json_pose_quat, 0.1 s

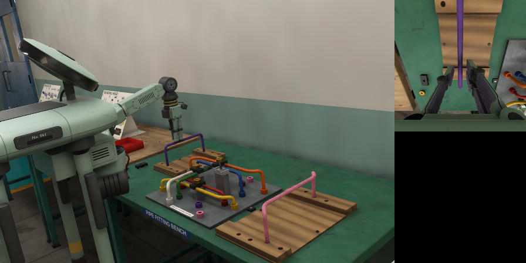R 712 292 142, 0 0 -100, -1 -100 0, 26. Base. Camera -290 -1213 652, 58 77 -27, 77 -62 -13
{"arm": {"position": [0.712, 0.292, 0.142], "rotation": [0.000, 1.000, -0.005, 0.000], "gripper": 0.026}, "base": [0.000, 0.000, 0.000]}

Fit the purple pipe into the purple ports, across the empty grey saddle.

{"arm": {"position": [0.713, 0.292, 0.127], "rotation": [0.000, 1.000, -0.001, 0.000]}}
